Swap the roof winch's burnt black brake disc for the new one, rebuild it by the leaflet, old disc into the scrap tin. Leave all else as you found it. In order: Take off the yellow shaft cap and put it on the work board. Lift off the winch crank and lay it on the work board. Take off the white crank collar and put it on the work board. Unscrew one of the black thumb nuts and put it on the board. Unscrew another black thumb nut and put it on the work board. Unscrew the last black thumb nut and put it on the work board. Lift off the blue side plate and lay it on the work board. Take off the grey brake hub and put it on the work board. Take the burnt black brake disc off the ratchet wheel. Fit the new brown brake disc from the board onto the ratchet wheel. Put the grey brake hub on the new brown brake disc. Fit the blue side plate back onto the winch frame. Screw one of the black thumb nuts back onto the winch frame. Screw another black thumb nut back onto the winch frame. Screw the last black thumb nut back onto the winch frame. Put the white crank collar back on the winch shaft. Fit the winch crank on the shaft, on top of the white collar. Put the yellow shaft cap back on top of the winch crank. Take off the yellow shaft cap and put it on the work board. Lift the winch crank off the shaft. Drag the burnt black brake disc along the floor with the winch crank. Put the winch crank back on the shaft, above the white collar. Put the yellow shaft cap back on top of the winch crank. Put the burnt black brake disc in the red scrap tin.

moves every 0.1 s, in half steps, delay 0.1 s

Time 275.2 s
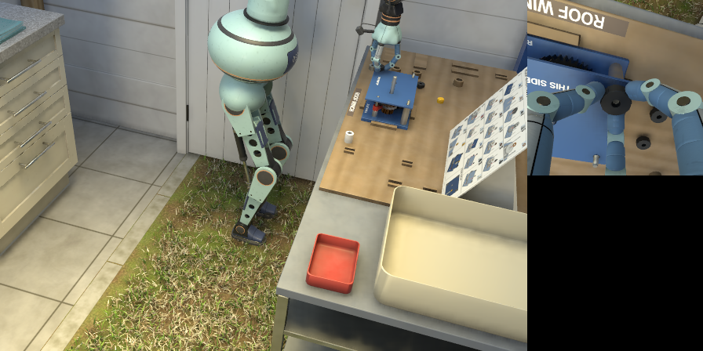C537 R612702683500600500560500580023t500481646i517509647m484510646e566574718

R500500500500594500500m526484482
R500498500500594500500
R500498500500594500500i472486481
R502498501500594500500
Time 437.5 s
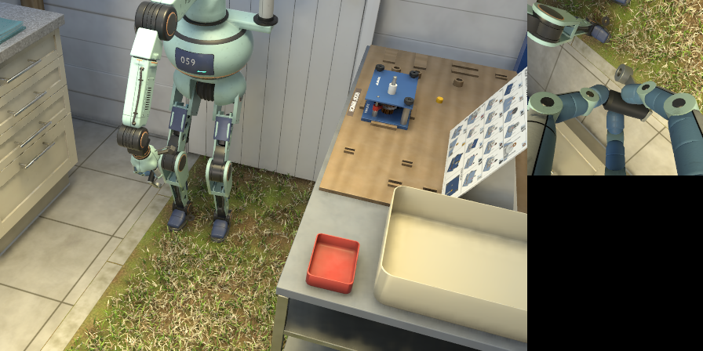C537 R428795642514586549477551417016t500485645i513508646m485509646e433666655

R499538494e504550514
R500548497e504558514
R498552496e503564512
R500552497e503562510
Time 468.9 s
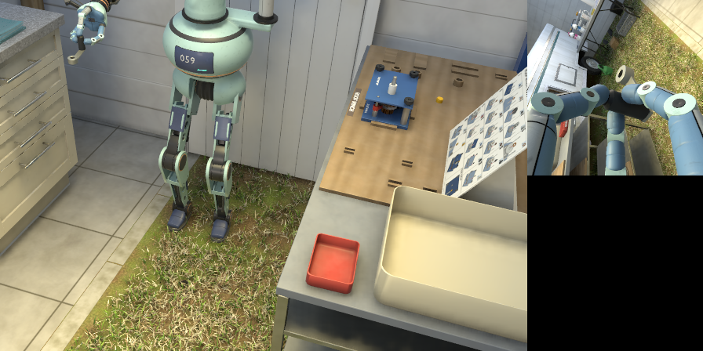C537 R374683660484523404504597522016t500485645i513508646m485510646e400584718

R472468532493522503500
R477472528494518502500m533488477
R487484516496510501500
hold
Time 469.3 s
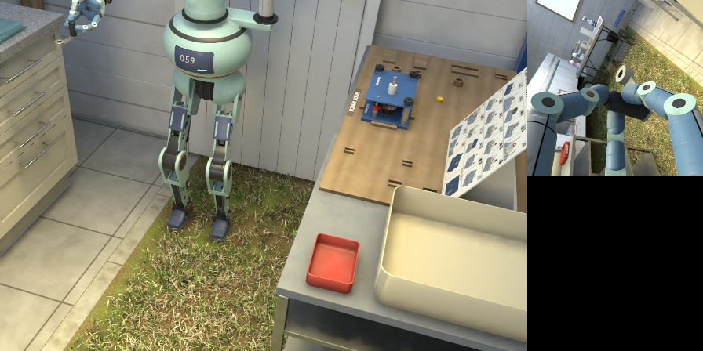C537 R367677667470518406506598517016t500485645i513508646m485510646e403580723

R500500500
hold
hold
B500501503
B501503509
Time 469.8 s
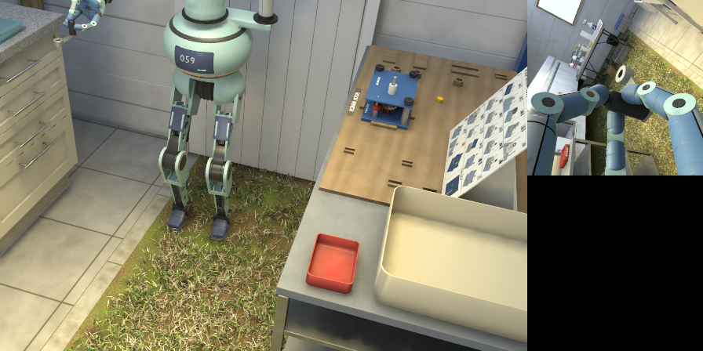C537 R367676668469517407505598517016t500485645i513508646m485510646e403580723

B502505516
B503507523
B504508530
B504510537
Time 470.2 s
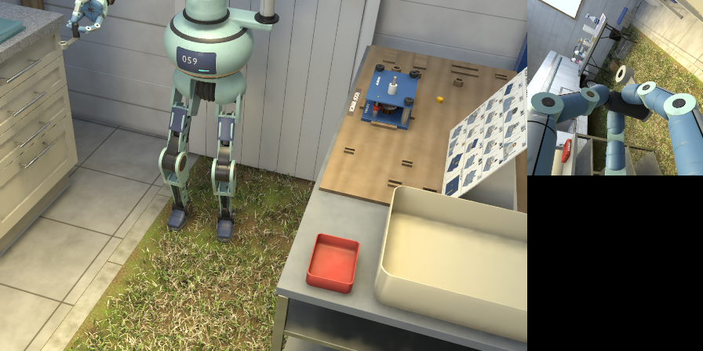C537 R372676662473517405505598517016t500485645i513508646m485510646e405580719

B505513543
B505515548
B506516554
B506517559
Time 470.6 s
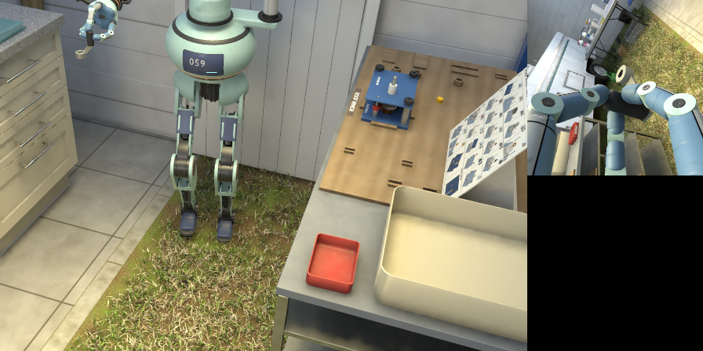C537 R387677648485517403502598517016t500485645i513508646m485510646e413580709

B507518563
B507520567
B507522572
B508522576
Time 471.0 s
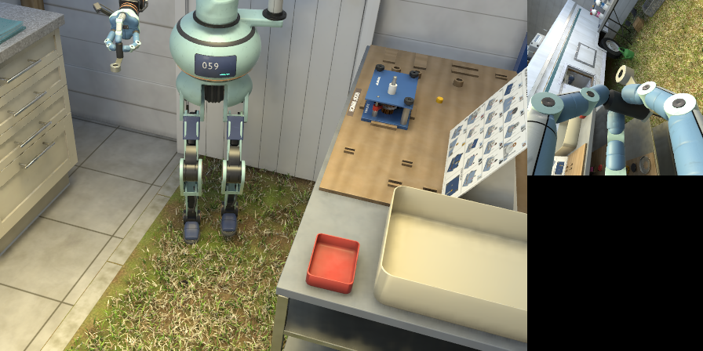C537 R413677631504517402499598517016t500485645i513508646m485510646e427580696

B508523578
B508524582
B508525583
B509525583
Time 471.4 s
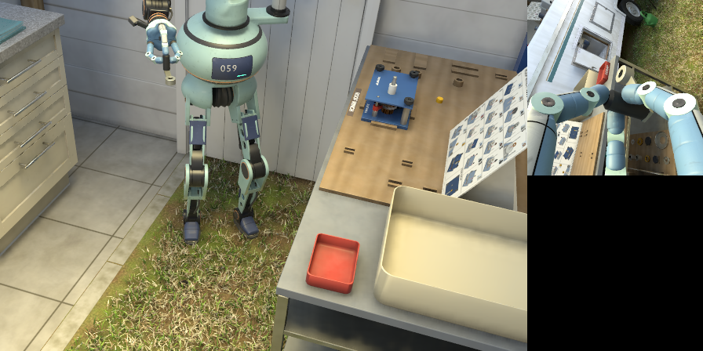C537 R449677617527517405495598517016t500485645i513508646m485510646e447580684

B509525584
B508525585
B508525585
B508525583
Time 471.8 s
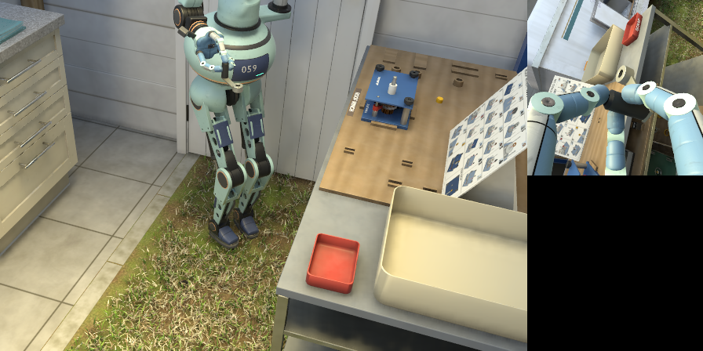C537 R490677612550517415491598515016t500485645i513508646m485510646e471580676

B508524581
B508523580
B508522577
B508522573
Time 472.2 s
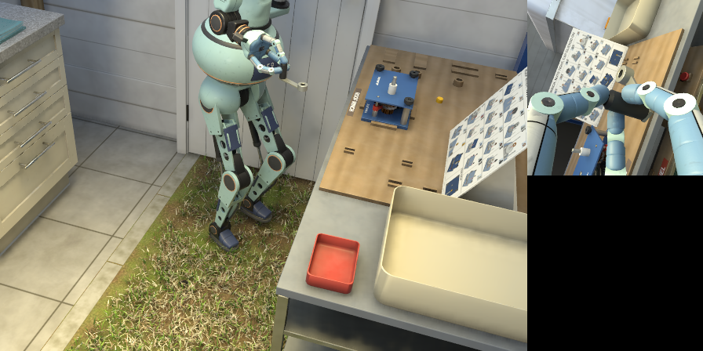C537 R530676618570517430488598512016t500485645i513508646m485510646e496580675

B507521570
B507520567
B507518561
B506516555
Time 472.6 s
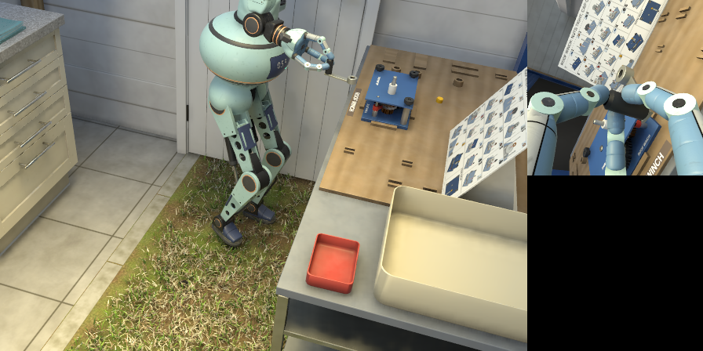C537 R563676631583517447485598509016t500485645i513508646m485510646e517580679

B505514550
B505513545
B505512540
B504510533
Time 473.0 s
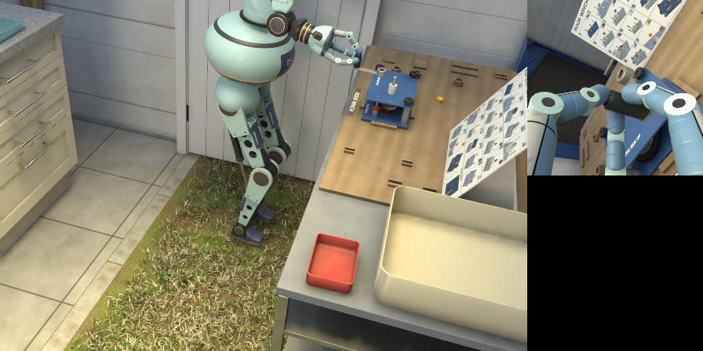C537 R582676642589517459484598507016t500485645i513508646m485510646e532580684

B503507526
B502505519
B501504512
B501502505
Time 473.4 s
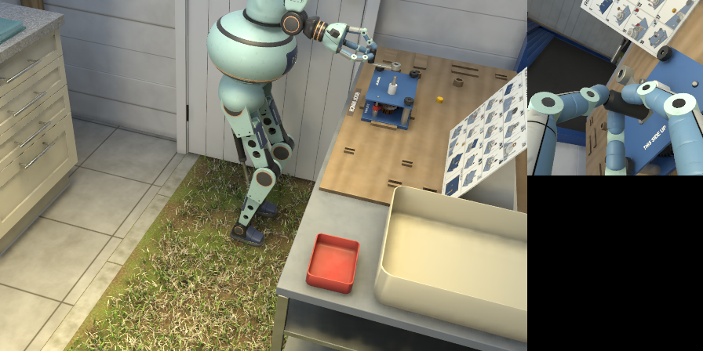C537 R595676652593517468483598505016t500485645i513508646m485510646e539580688

hold
hold
hold
hold
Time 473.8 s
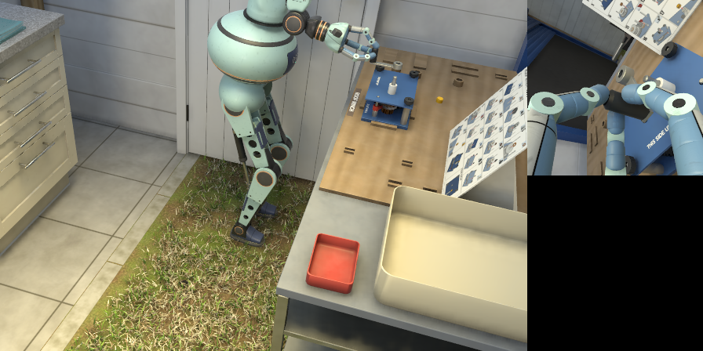C537 R596676653593517469483598505016t500485645i513508646m485510646e540580689

hold
hold
hold
R499508496
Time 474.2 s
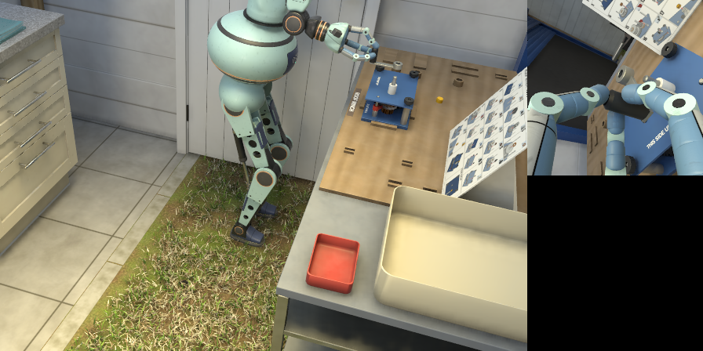C537 R596676653593517469483598505016t500485645i513508646m485510646e540580689

R497516493
R498518488
R498516490
R498510494
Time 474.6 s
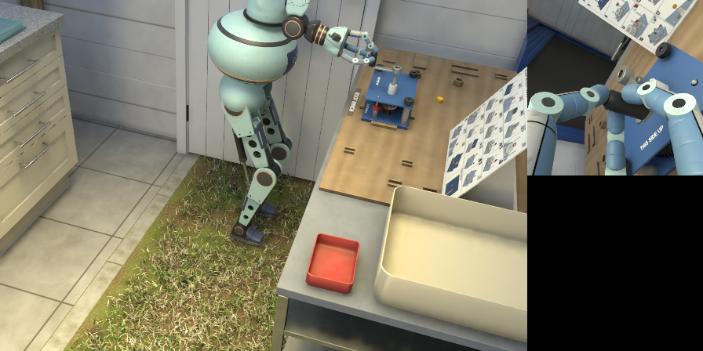C537 R595680651593517469484598505016t500485645i513508646m485510646e540583686

hold
R500500500
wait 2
R500504500
R500508500
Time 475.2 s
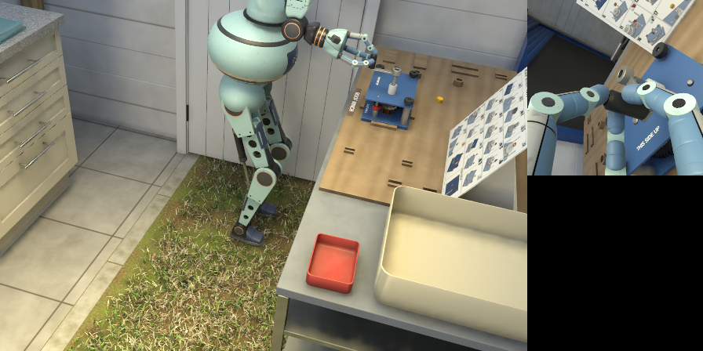C537 R595681651593517469483598505016t500485645i513508646m485510646e540584685

R500510500
R500510500
R500508500
R500508500
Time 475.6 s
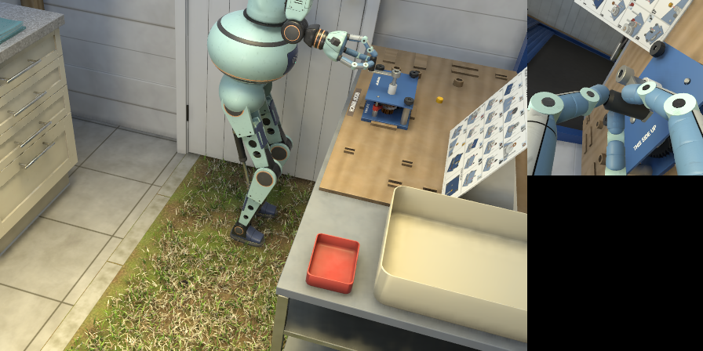C537 R595682651593517469484598505016t500485645i513508646m485510646e541586683

R500508500
R500506500
R501504502
hold
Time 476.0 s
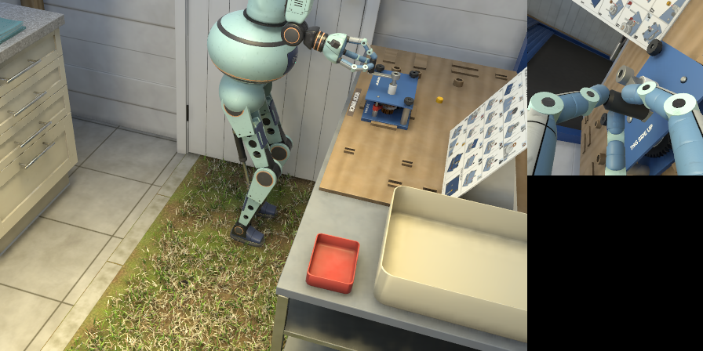C537 R595684651593517469483598505016t500485645i513508646m485510646e541587682

hold
hold
R500508500
R500516500
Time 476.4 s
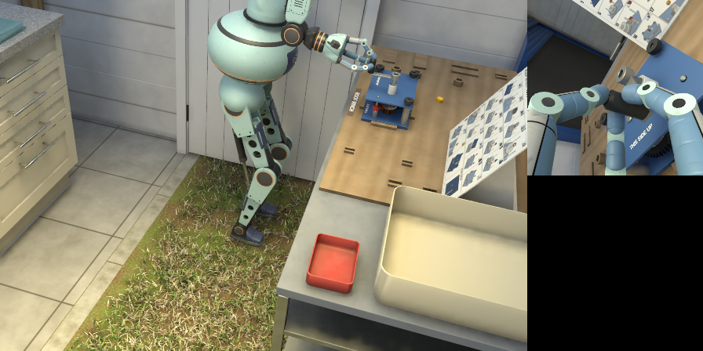C537 R595685651593517469483598505016t500485645i513508646m485510646e541587681

R499518498
R499518498
R498514501
R500510500
